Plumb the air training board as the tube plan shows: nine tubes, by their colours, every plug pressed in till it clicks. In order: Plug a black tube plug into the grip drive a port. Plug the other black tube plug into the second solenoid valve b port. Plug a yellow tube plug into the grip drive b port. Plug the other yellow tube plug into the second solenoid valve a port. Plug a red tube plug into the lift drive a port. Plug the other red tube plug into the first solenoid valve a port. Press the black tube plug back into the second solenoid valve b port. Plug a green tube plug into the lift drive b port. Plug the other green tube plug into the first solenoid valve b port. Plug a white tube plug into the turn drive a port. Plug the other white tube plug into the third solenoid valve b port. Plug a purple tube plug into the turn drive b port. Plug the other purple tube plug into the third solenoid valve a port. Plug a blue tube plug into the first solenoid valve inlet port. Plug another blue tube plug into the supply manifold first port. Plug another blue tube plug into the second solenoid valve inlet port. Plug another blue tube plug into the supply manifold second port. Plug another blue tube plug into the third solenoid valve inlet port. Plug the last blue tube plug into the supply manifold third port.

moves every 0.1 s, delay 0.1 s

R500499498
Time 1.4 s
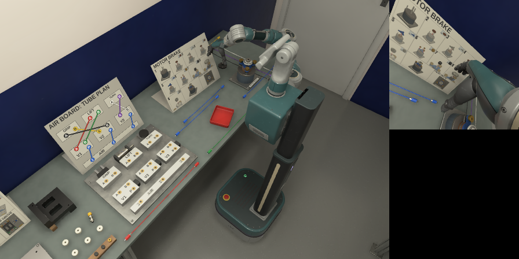C552 R532760581500600500424500566096t515488623i521606624m504606625r487607622l472604602e624739594

Rm500498500
Ri498500500m500481499r500489501l500498501
Ri496500500m500456485r500458494l502476507
R500500499i495500500m502446462r502437467l506446496
Rm502461457r503451448l507440468
Ri498500500m502484471r502479458l505464455
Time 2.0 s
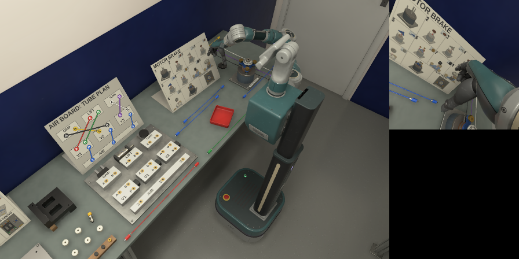C552 R532760581500600500424500566080t515488623i517606624m504560608r488560612l474575609e623739594

Rl501490466
Rm500499494
Ri500499500m500500495r500501495l500501494
R506496502500497500500t500506501i500494501
R516491509499492501500t500511501i500489501
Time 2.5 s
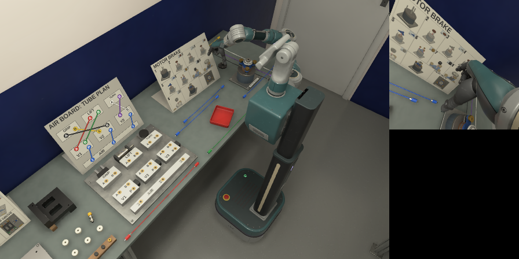C552 R532760581500600500424500566071t515488623i515605624m506544576r490540569l478538562e624739594

R527485518497487501500t500512501i500486498
R536480525496482501500t500511499i500486492
R542477529496478502500t500511493i500487484
R545475531495477502500t500513485i501489486
R546474531495476502500t500510485i501490492
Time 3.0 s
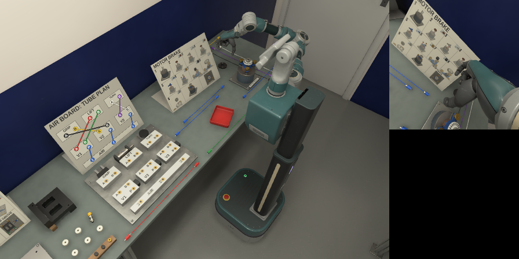C552 R546753591500600495410502544042t515506623i516582616m506544574r490540566l478539560e643738589

R545474532495475502500t501508489i501491497
R544476531496476502500t501510495
R541478528496478501500t500503499i501496499
R534481522497482501500t500507498i501492497m500500498r500500498l501500498
R526485517497485500500t500502500i500499501m500499500r501500500l501500500
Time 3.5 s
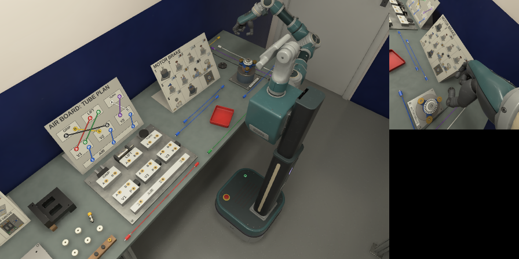C552 R569740608500599486400500504020t516521607i517570607m506544574r490540566l478539560e653737585

R516491509499491500500m500500501r500500501
R507496503500496499500t501501500i500500501m500500501r500500501l500500501
R502499499500499499500i500501500
hold
hold
